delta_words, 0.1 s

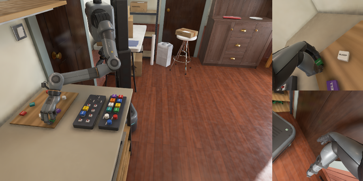R -395 900 1676, 23 97 8, -90 25 -35, 96, tips 17 -13 122, 29 106 123, 6 107 125, -18 107 121. L -461 644 630, -1 100 -3, 17 4 99, 25, tips 17 -27 123, 26 -69 124, 6 -68 124, -13 -40 66. Base. Camera 1468, 0 58 82, 100 -1 0

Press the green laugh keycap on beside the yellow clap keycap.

R right 0 L up 2 tipaway 0 close 17t501489498i500505499m500505499r500500497 B500500500
